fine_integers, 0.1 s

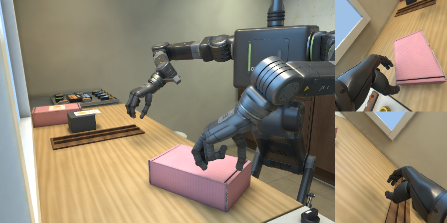R 421 -371 954, 27 -10 -96, 94 -20 29, 25, tips 15 27 124, 24 67 125, 6 66 125, -10 40 66, -21 39 60. L 623 108 956, -10 -1 -99, -40 92 3, 62, tips 15 -8 124, 24 -86 126, 6 -85 125, -10 -40 66, -21 -39 60. Base. Camera 1127 376 1223, -74 -62 -24, -64 77 -3
42144,-37141,95416,22455,18073,2177,2466,1471,2705,12418,2403,6698,12494,601,6645,12524,-979,4040,6613,-2140,3936,5964,62299,10815,95623,6181,-29753,-107,6195,1479,-850,12433,2399,-8568,12563,599,-8521,12545,-955,-3977,6600,-2094,-3895,5953,0,0,0

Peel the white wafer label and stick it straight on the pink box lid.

40821,-42823,95334,22414,17351,2642,2518,1465,2670,12424,2409,6719,12499,599,6666,12532,-964,4047,6582,-2093,3911,5890,61946,10679,96012,6158,-29842,-521,6163,1493,-816,12433,2402,-8588,12564,602,-8438,12499,-961,-3977,6595,-2093,-3917,6000,6,-10,0
